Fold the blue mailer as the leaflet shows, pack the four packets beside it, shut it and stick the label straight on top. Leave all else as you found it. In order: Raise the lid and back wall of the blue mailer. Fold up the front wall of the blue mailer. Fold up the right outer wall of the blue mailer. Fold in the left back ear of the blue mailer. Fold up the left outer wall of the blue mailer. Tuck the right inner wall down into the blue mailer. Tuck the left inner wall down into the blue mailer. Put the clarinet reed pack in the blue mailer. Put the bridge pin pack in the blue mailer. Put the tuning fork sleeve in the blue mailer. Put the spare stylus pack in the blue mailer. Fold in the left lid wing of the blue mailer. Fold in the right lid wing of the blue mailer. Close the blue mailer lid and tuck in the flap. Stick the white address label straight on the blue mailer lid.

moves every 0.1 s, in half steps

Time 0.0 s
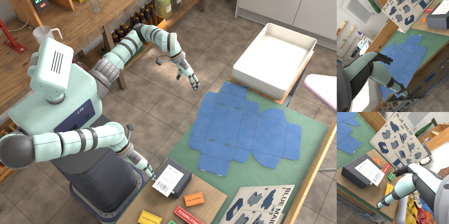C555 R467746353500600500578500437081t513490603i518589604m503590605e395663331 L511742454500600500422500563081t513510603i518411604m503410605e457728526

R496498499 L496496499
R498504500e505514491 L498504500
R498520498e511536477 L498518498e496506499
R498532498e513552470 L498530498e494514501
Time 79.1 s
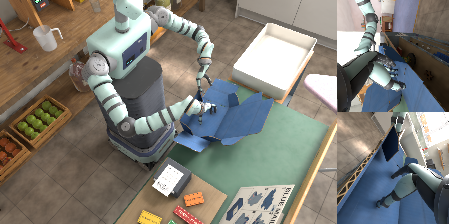C555 R536792441518598487570497572077t513491603i513570607m504590605e445762410 L538783480541575448566515574057t513496605i518429606m503423606e532780584

Rt499498500i505509500 L559486527499498496500i500484498m501499499e502484529
L561494552494498489500i500498500m500502500
Ri506510499 L548510570490496486500i500504501m500503500
Ri507508500 L530528571495498495500i500506501m500503500
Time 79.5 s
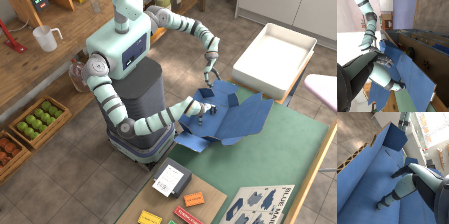C555 R535793440518598487570497572079t513489603i514573607m504590605e444762409 L550783491547569445565514574060t513496604i518423605m504424606e529778595

Ri508509500 L515542561504500503500
Ri508511498 L509546550505500505500
Ri509513497 L506544539504500501500
Ri510509497 L505540521498498488500e461528514
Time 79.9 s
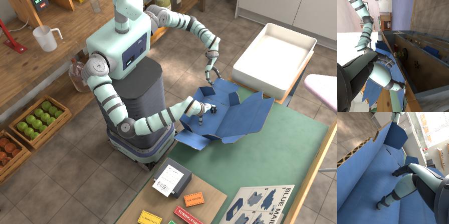C555 R535793441518598487570497572081t513489603i517582605m504590605e444763410 L551793501547570447566513574058t512496604i518425606m504425605e522779605

Ri510505499 L501536504493496477500e454544499
L503536496492496474500e450546495
Ri508501500 L512538490493496477500t500499500i501504500
Ri506497501 L528526478498498488500
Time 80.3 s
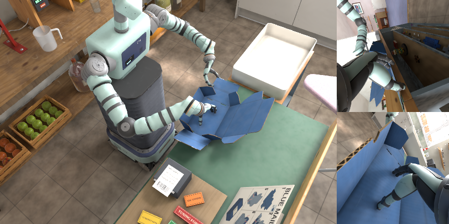C555 R535793441517598487570497571081t512489603i520587604m504590605e445762410 L552797501559557442566508575058t513496604i518426605m499425603e512787605

Ri505495501 L542512466500500502500m503501503
Rt502500500i505493502 L537490471496500514500m505503503
Ri505492502 L522470477492498523500i498498500m505502503
Rt502502501i505491502 L506454475490498525500i498495500m504502501
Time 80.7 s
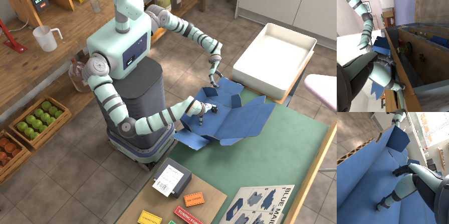C555 R536793441517598487570497571081t512487602i518587604m504590605e445763410 L557794496551560438565520573054t513496604i520433605m501426606e517786601

Rt502504501i505490502 L493448469492500523500i497492500m504501501
Ri505489503 L480450461499502522500i497489500m505500501
Rt502504501i504488503 L471456453503504519500i497487499m505500500e538486465
L465470448506504517500i496485499
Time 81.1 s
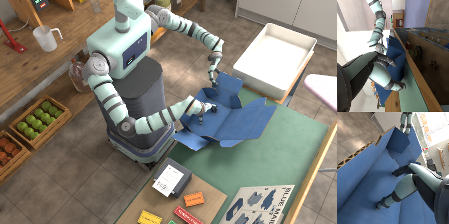C555 R536793441517598487570497571081t513490603i518583606m504590605e445762410 L552783489540565435563532571052t513496604i520435606m501427605e524783597

L458486443506504517500i496483498
L456504441506504513500i495482498m506500501
L460518443i495483497
L477514464i498485498m505510501
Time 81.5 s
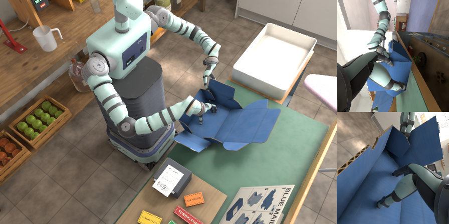C555 R536793441517598487570497571081t513491603i517582606m504590605e445762410 L544783479533569436562535570061t513496604i513429605m506414605e528784588

L495506491i499485498m503515500
Rt500501499 L519502521503498496500i501483498m502517500
Ri506493501 L536500542501498492500i502483498m501520500e491492533
L535506552500496490500m499522499
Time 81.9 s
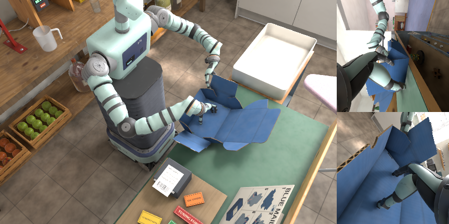C555 R536793441517598487570497571081t514491602i517582606m504590605e445762410 L549783485536568436563533570063t513496604i516427606m509413605e527783592

Rt502503501 L524512556500494488500i501485497m498525498
Rt501504501 L505516561500496490500i502485497m497527497
Rt500504501 L489516557499496492500i502485497m498527496
Ri503491502 L491506535m498526496
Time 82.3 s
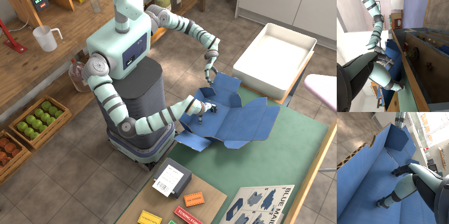C555 R536793441517598487570498571081t514492603i520584605m504590605e445762410 L549787498543564437563528572058t513496604i519417604m506434604e519783603

Ri502489502 Li499490498m499519496
Rt499502501i502489502 Li499508501m498494502
Li499512502m498487503
Ri501490502 Li499511502m499485503
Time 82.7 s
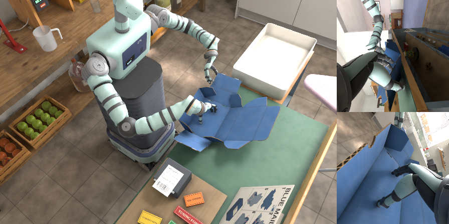C555 R536793442517598487570498572081t514492603i520583606m504590605e445762410 L549787498543564437563529572056t513496604i518422605m504432605e518783605

Rt498503500 L500500500i500506501
Rt498502500i500490502 L498500498
L499498496m500498500
Rt498503500
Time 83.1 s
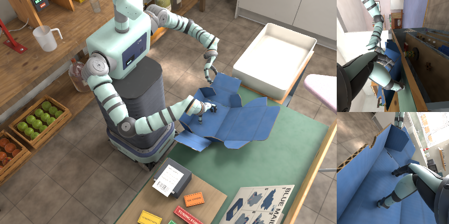C555 R535793442517598487570497572081t514492603i519583606m504590605e445762410 L549787498543564437563529572057t513496604i518426605m504426605e518783604

Ri500491501
hold
hold
Ri500490502
hold
hold
Ri499490502
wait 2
